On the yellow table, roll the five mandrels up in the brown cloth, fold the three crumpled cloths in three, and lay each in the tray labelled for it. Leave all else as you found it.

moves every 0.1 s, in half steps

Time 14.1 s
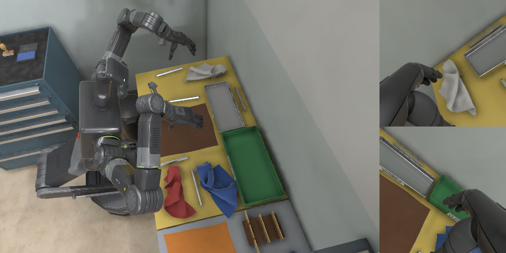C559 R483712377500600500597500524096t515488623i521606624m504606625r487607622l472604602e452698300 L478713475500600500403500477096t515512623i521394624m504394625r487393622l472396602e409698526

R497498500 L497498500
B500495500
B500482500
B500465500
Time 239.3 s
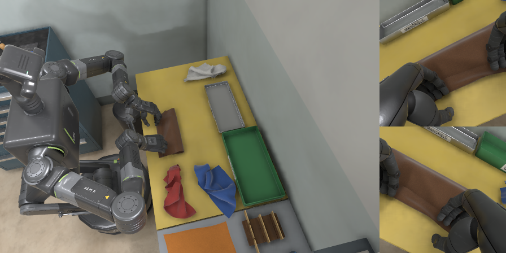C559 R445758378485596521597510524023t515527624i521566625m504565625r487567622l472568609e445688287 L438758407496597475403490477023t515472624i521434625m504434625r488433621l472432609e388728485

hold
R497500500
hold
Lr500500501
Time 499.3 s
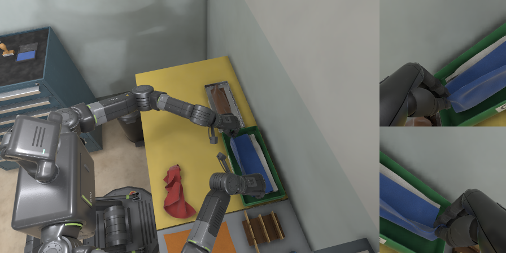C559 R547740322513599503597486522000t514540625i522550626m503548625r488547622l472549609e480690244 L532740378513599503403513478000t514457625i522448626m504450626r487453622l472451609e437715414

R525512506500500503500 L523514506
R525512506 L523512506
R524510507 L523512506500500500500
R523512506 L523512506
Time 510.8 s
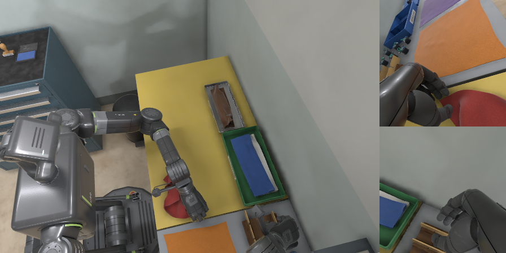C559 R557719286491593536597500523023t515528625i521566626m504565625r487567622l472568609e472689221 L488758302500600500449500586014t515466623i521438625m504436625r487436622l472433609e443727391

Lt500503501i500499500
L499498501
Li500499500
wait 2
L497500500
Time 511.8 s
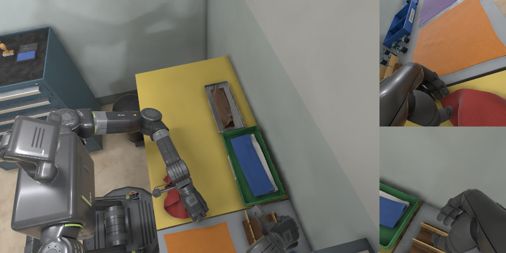C559 R557719285491593536597500523023t515528625i521566626m504565625r487567622l472568609e472689221 L487759302500600500449500586019t515470624i521436625m504436625r487436622l472433609e442728392

hold
hold
Lt500495500i500504500m500504500r500506500l500505500
hold
L499502501t500495500i500505500m500504500r500506499l500505500
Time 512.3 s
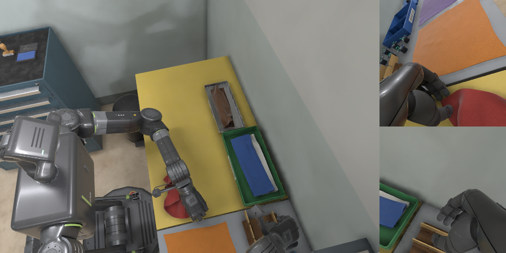C559 R557719286491593536597500523023t515528625i521566626m504565625r487567622l472568609e472689221 L487759302500600500449500586013t515467625i521439625m504439625r487441622l472438609e442728392

Lt500494500i500505500m500505500r500507499l500505500
Li500505500l500505500
Lt500494500i500505500m500505500r500505500l501505500
Lt500494499i500505500m500505500r501505500l501505500
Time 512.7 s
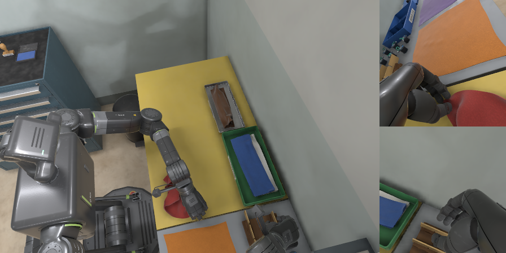C559 R557719286491593536597500523023t515528625i521566626m504565625r487567622l472568609e472689221 L488759302500600500449500586003t515463625i521444626m504444625r487447621l472443609e442728391

Lt500493499i500505500m500505500r500505500l500505500
Lt500493500i500506500m500505500r500505500l500505500
Li500506499m500505500l500505500
L499504501t501494500i500506499m500505500
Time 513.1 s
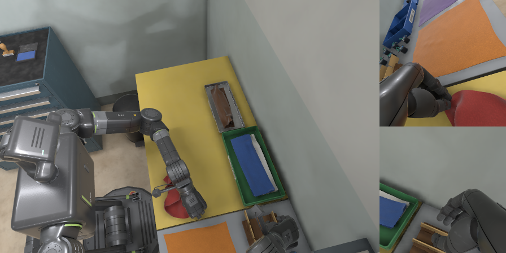C559 R557719286491593536597500523023t515528625i521566626m504565625r487567622l472568609e472689221 L487759302500600500449500586000t514459626i521448626m504449626r487452622l472449609e442728391

Lt501494498i500504499m500502499
L499504501t502486496i499508497m501505498
Lt502480493i499510496m501506497
hold
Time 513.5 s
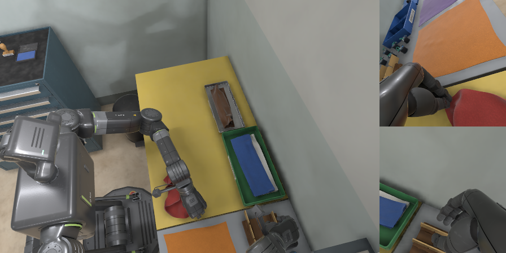C559 R557719285491593536597500523023t515528625i521566626m504565625r487567622l472568609e472689221 L488759302500600500449500586000t513456625i522451625m504451626r487453621l472451609e442728391

L497502503
hold
Lt503482494
L497504503
hold
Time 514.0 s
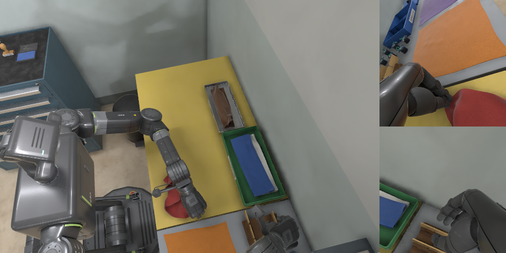C559 R557719285491593536597500523023t515528625i521566626m504565625r487567622l472568609e472689221 L488759302500600500449500586000t513455625i523451625m504451626r487453621l472451609e442728391

hold
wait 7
L497492503
L497486503
L497474503
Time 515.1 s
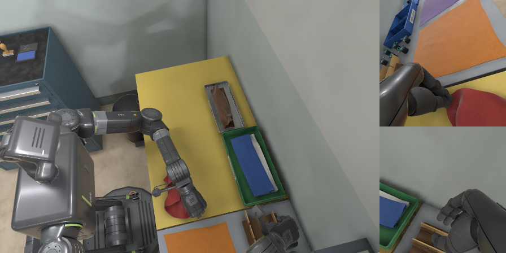C559 R557720286491593536597500523023t515528625i521566626m504565625r487567622l472568609e472689221 L488757302500600500449500586000t513455625i523451625m504451626r487453621l472451609e443728392

L497468503
L497462503
L497462503
L497466503
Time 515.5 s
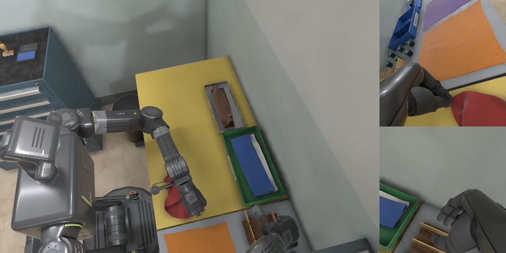C559 R557719285491593536597500523023t515528625i521566626m504565625r487567622l472568609e472689221 L487751302500600500449500586000t513455625i523451625m504451626r487453621l472451609e444725392

L497472503t502500500i498499500m500498500r500496500l500498500
L497484503t502502499i498498500l500496500
hold
Ll500498500
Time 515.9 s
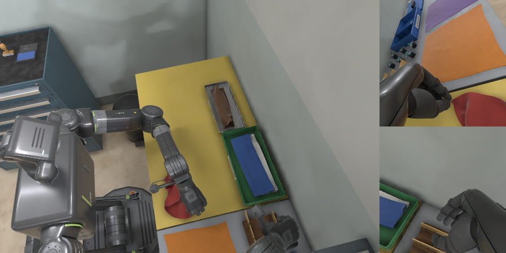C559 R557719285491593536597500523023t515528625i521566626m504565625r487567622l472568609e472689221 L487748303500600500449500586000t514457625i521448626m504450626r487449621l472448609e445723392

L499498501t501497498i500502499m500501499
Lt501495498i500503499
hold
L497498503500502500500t501497499i500501500m500500499r500499500l500499500
L496502504500504500500t501504500i500495500m500494500r500494501l499494501
L494506506500508500500t501512501i501488501m500490501r501493500l500488500
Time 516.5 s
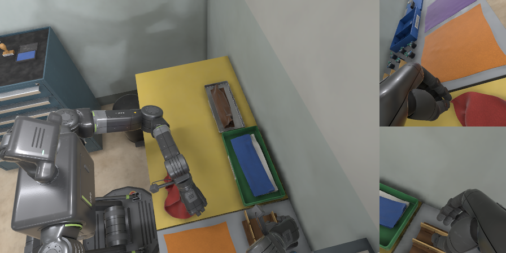C559 R557719285491593536597500523023t515528625i521566626m504565625r487567622l472568609e472689221 L487748303500600500451500587000t513458624i521448625m504449625r487447622l472446609e445723392

L491512508499510501500t501515500i501485501m500485501r501488500l500490500
L491514508499512501500i500489500m500489500r500492499
L493516507r500492500l500494500
L494518503500506500500t501502500i499499499
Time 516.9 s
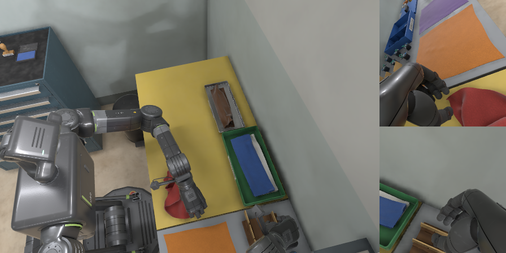C559 R557719286491593536597500523023t515528625i521566626m504565625r487567622l472568609e472689221 L486751304499600500456500590022t514472624i522434626m504434625r488436621l472435609e443725393

L496518501
L499518501
L499518501
L499518501
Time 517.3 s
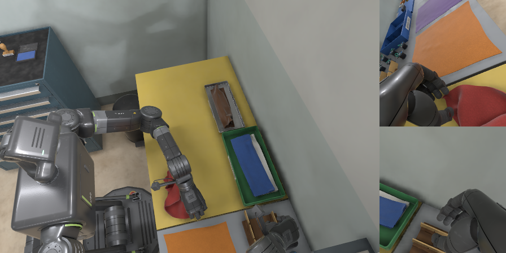C559 R557719285491593536597500523023t515528625i521566626m504565625r487567622l472568609e472689221 L486755304499600500457500590023t515472624i521434625m504434625r488434622l472432609e442726393

L496514501
L499508501
hold
L499498501
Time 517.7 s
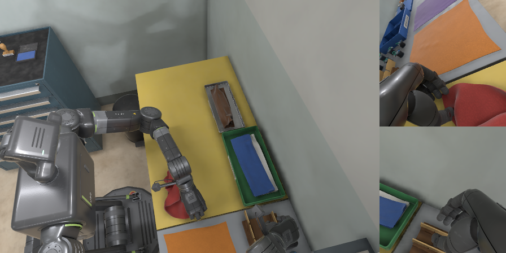C559 R557719285491593536597500523023t515528625i521566626m504565625r487567622l472568609e472689221 L486757304499600500457500590023t515472624i521434625m504434625r488434622l472432609e442728393

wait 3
L499502501
L497508503500498497500
L496512501
L496510501
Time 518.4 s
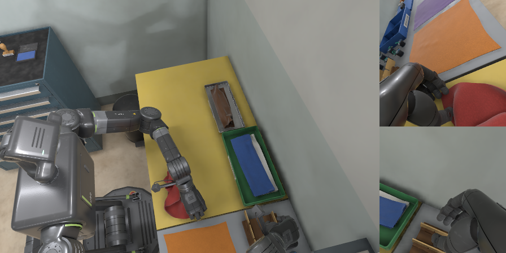C559 R557719285491593536597500523023t515528625i521566626m504565625r487567622l472568609e472689221 L486759304500600500457500590023t515472624i521434625m504434625r488434622l472432609e441729394

L496510501
hold
L496508501r500501500l500501500
Lt501496500i500501500m500501500r500505500l500505500
